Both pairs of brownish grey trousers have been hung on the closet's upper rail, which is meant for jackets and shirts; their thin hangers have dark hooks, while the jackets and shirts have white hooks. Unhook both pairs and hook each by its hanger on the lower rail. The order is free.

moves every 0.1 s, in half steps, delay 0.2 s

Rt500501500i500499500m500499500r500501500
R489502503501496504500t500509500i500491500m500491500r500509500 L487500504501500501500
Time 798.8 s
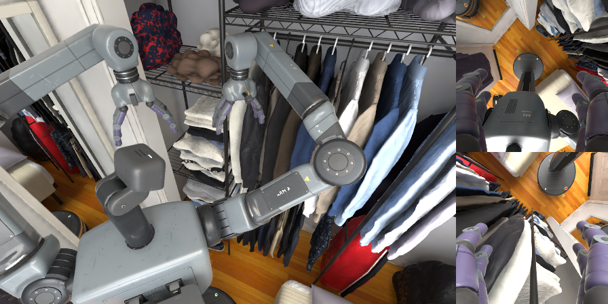C543 R509617420500600500406500465151t522413676i522587676m478587676r478413676e565590339 L433604391500600500594500535151t522588676i522412676m478412676r478588676e356570324

R470508506501488513500t500512500i500488500m500488500r500512500 L467500512503498503500
R440512510502480523500t500511500i500489500m500489500r500511500 L440500524503498506500
R412514512504470533500t500508499i500490499m500490499r500510499 L413500536504496507500
R392508509505464543500t500505500i500489500m500489500r500511500 L394500543505496509500e471510487
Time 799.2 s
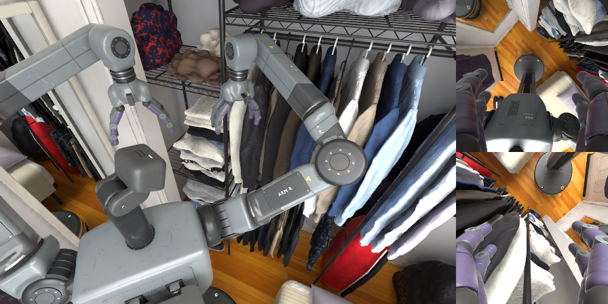C543 R502618421491600501410492458132t522424676i522576676m478576676r478424676e567592342 L426604394498600501594502535151t522588676i522412676m478412676r478588676e353571324

R381498503507464551500t500505500i500489500m500489500r500511500 L387500547505496511500e472510485
R381482495509466555500t500506500i500488500m500488500r500512500 L387500544507494513500e473510490
R386464488512470558500t500508500i500489500m500489500r500511500 L389500543507494513500e473512490
R393448481513474560500t500508500i500489500m500489500r500511500 L392498543507496513500e476512492
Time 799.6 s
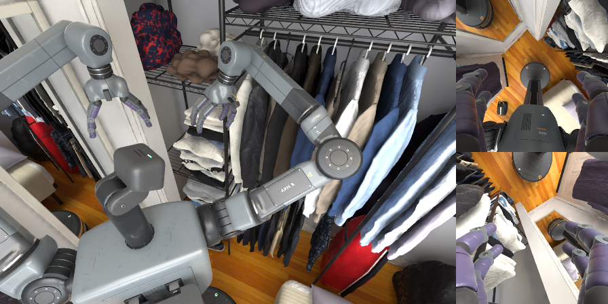C543 R476618422458591499432467435113t522431676i522563676m478563676r478437676e572602353 L402605404491599505592507539151t522588676i522412676m478412676r478588676e346573321

R400436477516478560500t500508500i500488500m500488500r500512500 L396498542508496511500e480512494
R407424475516482560500t500509500i500488500m500488500r500512500 L412500535507496510500e485508495
R414412474514486558500t500509500i500488500m500488500r500512500 L433500526504496507500
R426404474516492557500t500509500i500488500m500488500r500512500 L463498516503498506500
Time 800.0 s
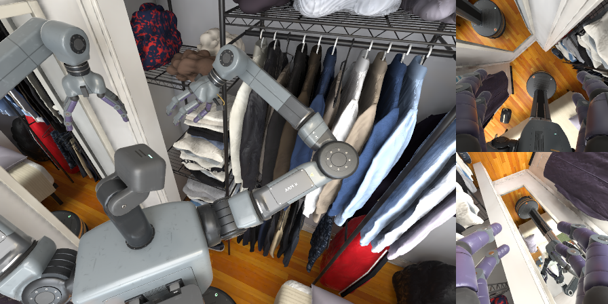C543 R453604417425566497462452421089t522441676i522549676m478549676r478451676e575612361 L380604413483598509590511542151t522588676i522412676m478412676r478588676e342576320

R438398473516496557500t500509500i500488500m500488500r500512500 L489500505
R451390472514500555500t500511500i500488500m500488500r500512500
R458386474514504555500t500512500i500488500m500488500r500512500 L503498497
R465384475514506555500t500512500i500487500m500487500r500513500
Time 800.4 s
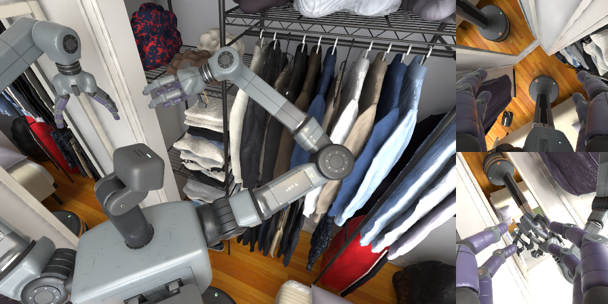C543 R438581412405532499484451414063t522453676i522536676m478536676r478464676e577617364 L374604415481598510589513543151t522588676i522412676m478412676r478588676e341577320

R472382480512510555500t500512500i500489500m500489500r500511500
R480378485510518557500t500512500i500494500m500494500r500506500
R492378489510524557500t500512500i500496500m500496500r500504500
R506382494509530555500t500505500
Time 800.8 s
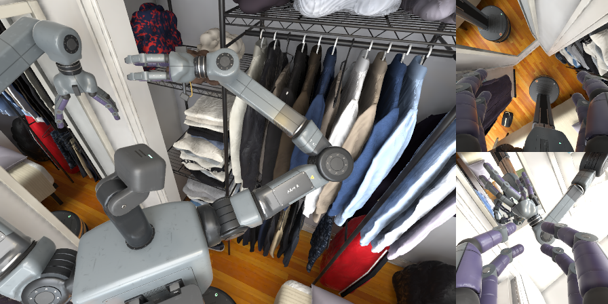C543 R431553408401493508496456410035t522468676i522523676m478523676r478477676e577620366 L374604415481598510589513543151t522588676i522412676m478412676r478588676e341577320

R518392505505538551500t500506498i500488496m500488496r500512496
R524416510501538544500t500504500i500499500m500499500r500501500
R525446512499536531500t500506499i500493498m500493498r500507498
R524468516497534523500t500510497i500488496m500488496r500512496e502470456
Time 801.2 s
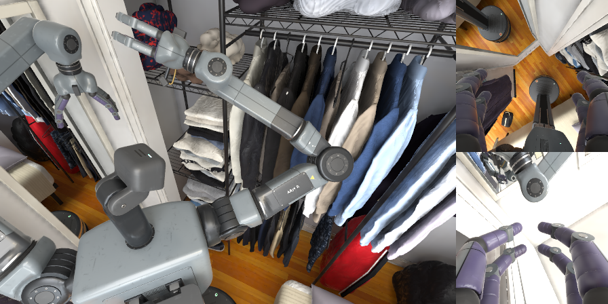C543 R435530410414459531489457410019t522477675i522515674m478516674r478484674e576617365 L375604415481598510589513543151t522588676i522412676m478412676r478588676e341577320

R525472517497534520500t500501501i500504501m500504501r500496501e498466455
R531486529491542517500t500498501e496456438
R543498539488554514500e488442409
R554516542484562507500e480434381
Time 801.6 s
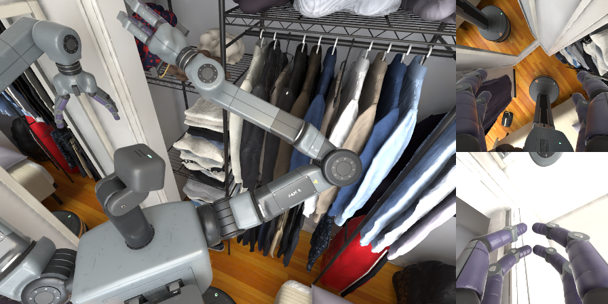C543 R441524415432449553472451417015t522481675i522516675m478516675r478484675e576610354 L374604415481598510589513543151t522588676i522412676m478412676r478588676e341577320

R561530541480564500500e473440382
R566544537479564492500e465448389
R570556535475564485500e462456406
R576560533472562480500e470468443
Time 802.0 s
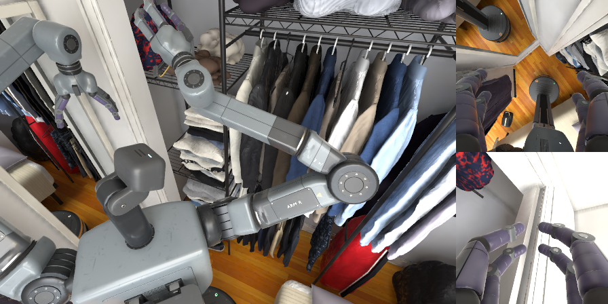C543 R455530425462458582440443443022t522479676i522521676m478521676r478479676e572599332 L374604415481598510589513543151t522588676i522412676m478412676r478588676e341576320

R579566527469560477500e482480481
R584568522467558474500e491486511
R589566515462554472500e494488523
R595562506458550471500e493488510
